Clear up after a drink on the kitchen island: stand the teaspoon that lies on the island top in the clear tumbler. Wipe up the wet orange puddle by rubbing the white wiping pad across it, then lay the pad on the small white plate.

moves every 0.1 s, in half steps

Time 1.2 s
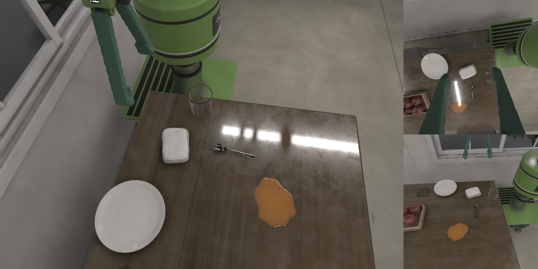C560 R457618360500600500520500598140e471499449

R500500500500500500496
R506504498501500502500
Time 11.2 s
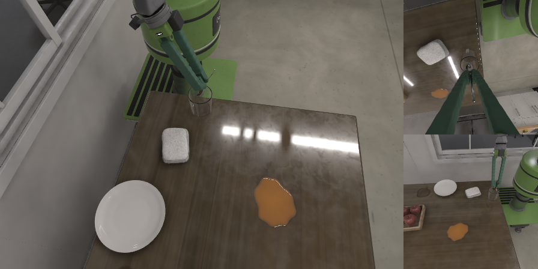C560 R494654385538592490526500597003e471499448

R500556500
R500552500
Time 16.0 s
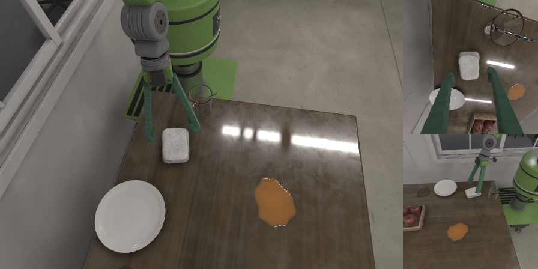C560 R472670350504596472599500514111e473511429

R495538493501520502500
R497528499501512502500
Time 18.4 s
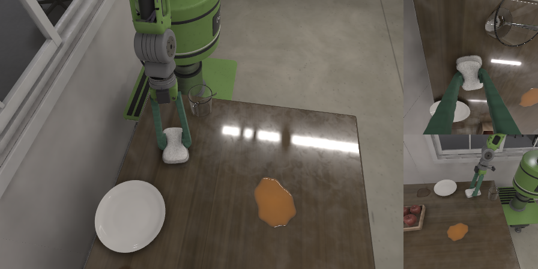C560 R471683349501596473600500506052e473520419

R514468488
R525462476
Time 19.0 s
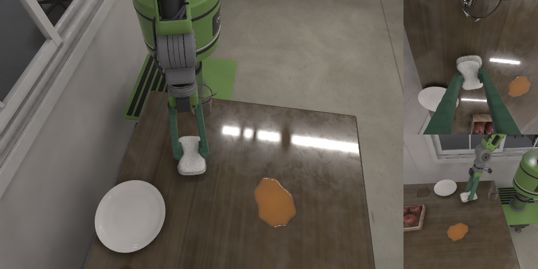C560 R487676334501596473600501505051e482521418

R583500423
R583500423
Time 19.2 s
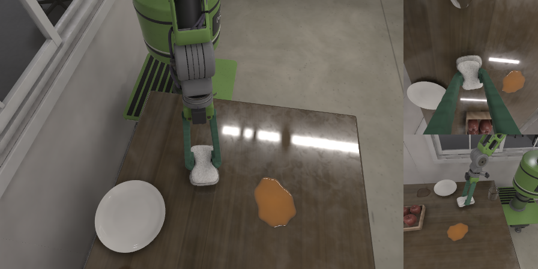C560 R496676326501596473600501505051e487525415

R583500423
R583500423
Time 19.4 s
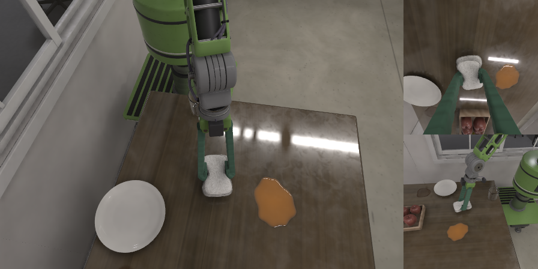C560 R503676320501596473600501505051e491530411

R583500423
R582500422
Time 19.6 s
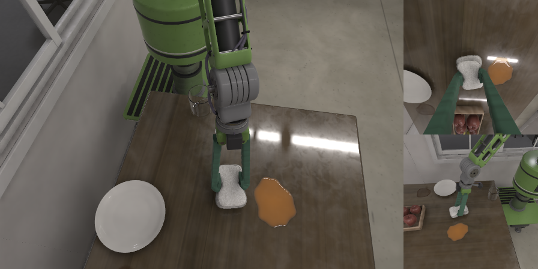C560 R514676309501596474600501505051e496536408

R580502423
R578506427
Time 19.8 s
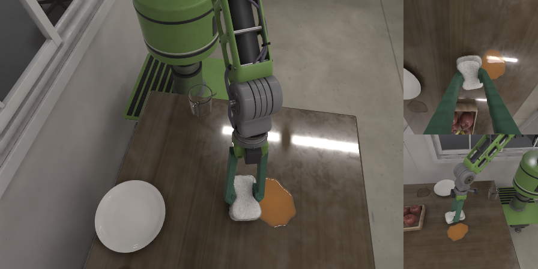C560 R523676301501597474600501505051e501544404

R567518439
R550530453
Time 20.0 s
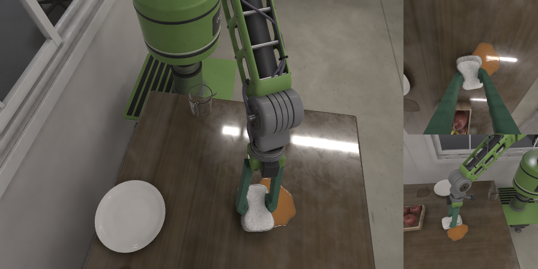C560 R530679295501597474600501505051e505553401

R528538471496498498500
R511540485
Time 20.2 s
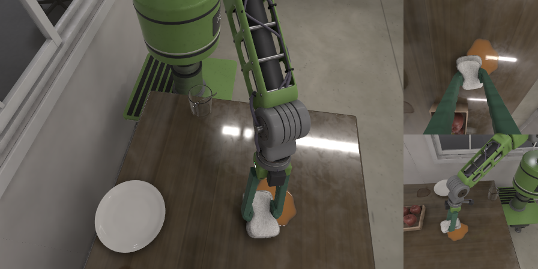C560 R532683293501596474600500506051e507560398

R504528495
R502516499
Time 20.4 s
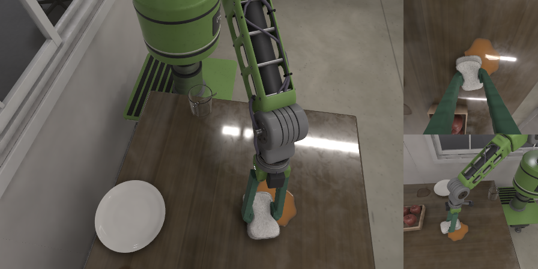C560 R533685292502596473600500506052e507562398

hold
hold
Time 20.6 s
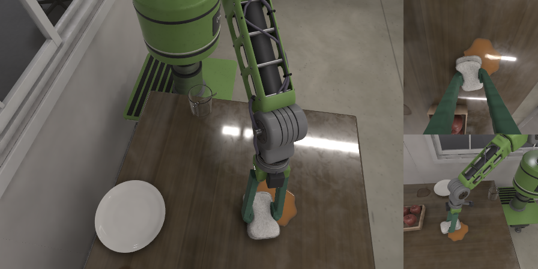C560 R533685292502596472600500506052e507562398

hold
R512508499
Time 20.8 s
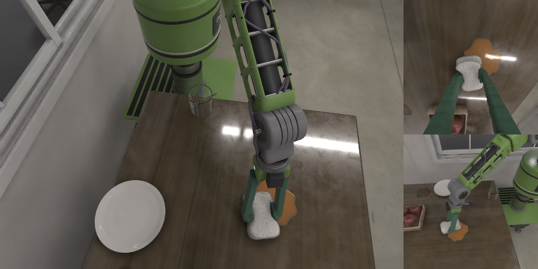C560 R533685292502596472600500506052e507562398

R527508501
R550508502
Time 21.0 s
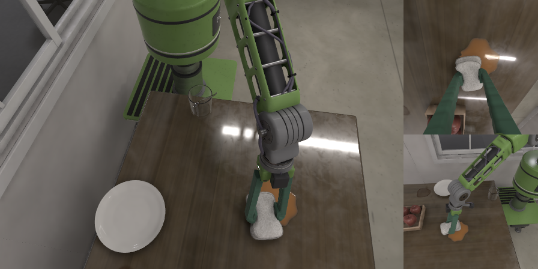C560 R536685292502596472600500506052e508563398

R569508506
R578508507
